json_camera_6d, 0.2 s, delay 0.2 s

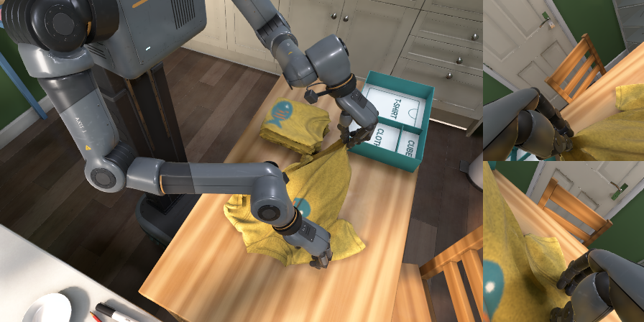R 161 213 735, 2 60 80, 92 30 -25, 28, tips 16 25 123, 26 69 125, 6 69 124, -15 69 121. L 267 -50 744, 1 61 79, -87 -39 31, 0, tips 15 -40 124, 24 -51 125, 6 -52 125, -13 -47 120. Base. Camera 1541, -1 -60 -80
{"right": {"position": [0.161, 0.213, 0.735], "rotation": [0.387, -0.741, 0.549, 0.922, 0.299, -0.247], "gripper": 0.028, "thumb": [0.016, 0.025, 0.123], "index": [0.026, 0.069, 0.125], "middle": [0.006, 0.069, 0.124], "ring": [-0.015, 0.069, 0.121]}, "left": {"position": [0.267, -0.050, 0.744], "rotation": [-0.495, 0.695, -0.522, -0.869, -0.385, 0.311], "gripper": 0.000, "thumb": [0.015, -0.040, 0.124], "index": [0.024, -0.051, 0.125], "middle": [0.006, -0.052, 0.125], "ring": [-0.013, -0.047, 0.120]}, "base": [0.000, 0.000, 0.000]}

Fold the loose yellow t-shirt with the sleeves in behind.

{"right": {"position": [0.161, 0.218, 0.742], "rotation": [0.387, -0.740, 0.549, 0.922, 0.298, -0.247], "gripper": 0.029, "thumb": [0.017, 0.024, 0.123], "index": [0.026, 0.069, 0.124], "middle": [0.006, 0.069, 0.124], "ring": [-0.015, 0.068, 0.121]}, "left": {"position": [0.267, -0.050, 0.744], "rotation": [-0.495, 0.695, -0.522, -0.869, -0.385, 0.311], "gripper": 0.000, "thumb": [0.021, -0.072, 0.109], "index": [0.022, -0.032, 0.116], "middle": [0.006, -0.042, 0.120], "ring": [-0.013, -0.047, 0.120]}, "base": [0.000, 0.000, 0.000]}
